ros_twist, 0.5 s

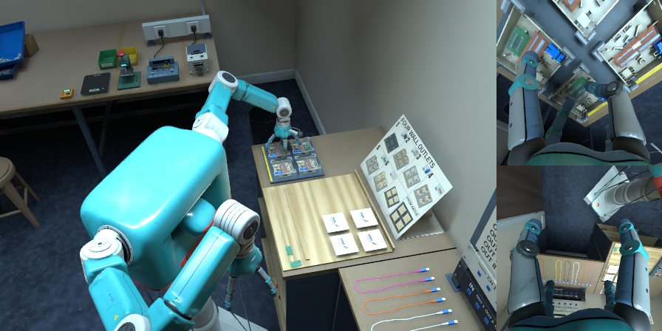R 381 -172 1314, 0 0 -100, 0 100 0, 126, tips 0 -73 123, 72 0 123, 0 72 123, -72 0 123. L 62 729 890, 0 1 -100, 58 -81 0, 27, tips 0 20 123, 77 0 122, 0 -20 123, -75 0 122. Base. Camera 682 -598 2170, -38 62 -69, 88 47 -7

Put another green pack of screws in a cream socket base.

right_twist: {linear: {x: 0.000, y: 0.000, z: 0.000}, angular: {x: 0.00, y: 0.00, z: 0.00}}
right_gripper: {position: 0.126}
right_thumb: {thumb_x: 0.000, thumb_y: 0.000, thumb_z: 0.000}
right_index: {index_x: 0.000, index_y: 0.000, index_z: 0.000}
right_middle: {middle_x: 0.000, middle_y: 0.000, middle_z: 0.000}
right_ring: {ring_x: 0.000, ring_y: 0.000, ring_z: 0.000}
left_twist: {linear: {x: -0.016, y: 0.025, z: -0.019}, angular: {x: 0.00, y: 0.00, z: 0.01}}
left_gripper: {position: 0.012}
left_thumb: {thumb_x: 0.000, thumb_y: 0.000, thumb_z: 0.000}
left_index: {index_x: 0.000, index_y: 0.000, index_z: 0.000}
left_middle: {middle_x: 0.000, middle_y: 0.000, middle_z: 0.000}
left_ring: {ring_x: 0.000, ring_y: 0.000, ring_z: 0.000}
cmd_vel: {linear: {x: 0.000, y: 0.000}, angular: {z: 0.000}}
